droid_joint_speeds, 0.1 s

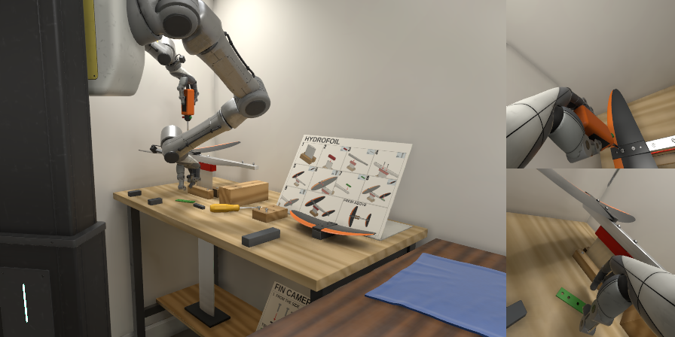R joints 54 32 -98 95 16 -75 119, 599 -90 55, 1 0 -100, 96 -29 1, 16, tips 16 28 122, 17 74 124, 7 47 80, -11 43 71. L joints 109 24 -121 74 94 -27 54, 804 -35 384, -2 0 -100, -91 42 2, 36, tips 14 -25 134, 26 -76 135, 7 -77 136, -12 -67 130. Torso joints 882. Base. Camera -829 -554 391, 97 14 -17, 15 -99 0

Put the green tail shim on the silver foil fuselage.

[-0.12, -0.23, -0.06, -0.44, -0.09, 0.22, 0.04, 0.84, 0.000, 0.000, 0.000, 0.000, 0.000, 0.000, 0.000, 0.000, 0.000, 0.000, 0.000, 0.000, 0.01, -0.01, -0.01, 0.01, -0.02, 0.01, 0.03, 0.80, 0.000, 0.000, 0.000, 0.000, 0.000, 0.000, 0.000, 0.000, 0.000, 0.000, 0.000, 0.000, 0.003, 0.000, 0.000, 0.00]
